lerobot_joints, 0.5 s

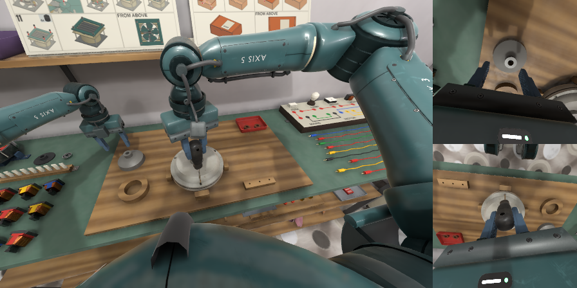R joints 110 20 -95 108 -71 86 68, 370 -21 242, 0 0 -100, -31 95 0, 31. L joints 87 37 -92 66 -91 86 -146, 583 274 120, 1 0 -100, 9 -100 0, 64. Torso joints 387. Base. Camera 109 -18 518, 70 -16 -70, -22 -98 0
{"right_j1.pos": 110.1, "right_j2.pos": 20.3, "right_j3.pos": -95.1, "right_j4.pos": 107.6, "right_j5.pos": -71.2, "right_j6.pos": 86.4, "right_j7.pos": 67.6, "right_grip.pos": 28, "left_j1.pos": 87.2, "left_j2.pos": 37.1, "left_j3.pos": -91.6, "left_j4.pos": 65.7, "left_j5.pos": -91.0, "left_j6.pos": 85.7, "left_j7.pos": -146.2, "left_grip.pos": 58, "t1.pos": 386.8, "forward.pos": 0.0, "left.pos": 0.0, "turn_left.pos": 0.0}

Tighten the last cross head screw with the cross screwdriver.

{"right_j1.pos": 114.8, "right_j2.pos": 19.6, "right_j3.pos": -100.3, "right_j4.pos": 107.4, "right_j5.pos": -67.8, "right_j6.pos": 81.6, "right_j7.pos": 124.5, "right_grip.pos": 20, "left_j1.pos": 87.2, "left_j2.pos": 37.0, "left_j3.pos": -91.6, "left_j4.pos": 65.7, "left_j5.pos": -90.9, "left_j6.pos": 85.7, "left_j7.pos": -146.2, "left_grip.pos": 58, "t1.pos": 386.6, "forward.pos": 0.0, "left.pos": 0.0, "turn_left.pos": 0.0}
